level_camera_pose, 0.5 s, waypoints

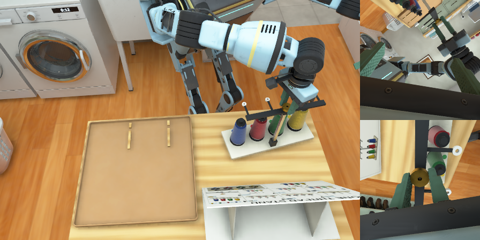R 287 750 541, -2 100 -1, -44 0 90, 28. L 529 691 646, -91 38 -16, -18 -73 -65, 110. Base. Camera 1008, -5 83 56, 100 6 0
R572687385498600499456500590028 L632673411409538484482427435110 B500500500

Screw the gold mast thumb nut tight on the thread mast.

R572687385498600498456501590042 L632673412
